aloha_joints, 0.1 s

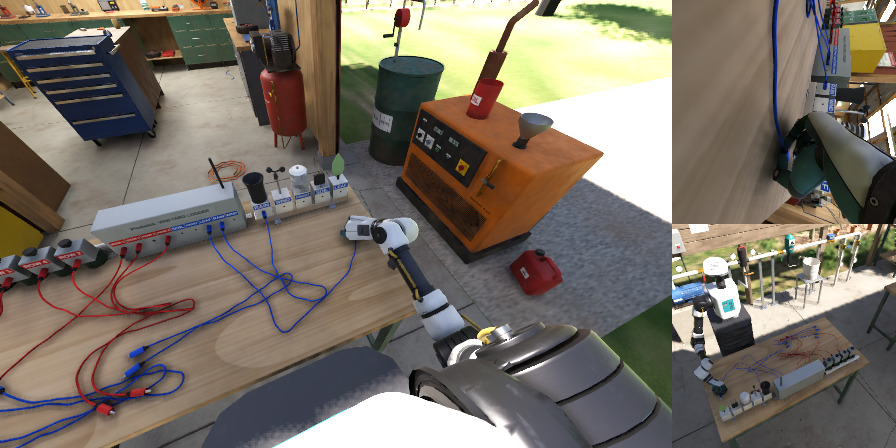R joints 5 22 101 49 -52 -92, 536 -291 2, 71 -21 -67, 28 96 0, 2, tips 18 34 106, 18 59 107, 7 43 69, -9 40 61, -21 40 55. Torso joints 395. Base. Head -22 48. Camera 70 -34 635, 61 -25 -75, -37 -93 0
[0.085, 0.386, 1.765, 0.853, -0.912, -1.614, 0.02, 0.018, 0.034, 0.106, 0.018, 0.059, 0.107, 0.007, 0.043, 0.069, -0.009, 0.040, 0.061, -0.021, 0.040, 0.055, 0.395, 0.000, 0.000, 0.000, -0.383, 0.838]

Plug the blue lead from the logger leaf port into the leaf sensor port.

[0.087, 0.386, 1.767, 0.853, -0.915, -1.611, 0.00, 0.018, 0.039, 0.103, 0.019, 0.053, 0.104, 0.007, 0.043, 0.066, -0.010, 0.040, 0.059, -0.021, 0.040, 0.053, 0.395, 0.000, 0.000, 0.000, -0.383, 0.838]
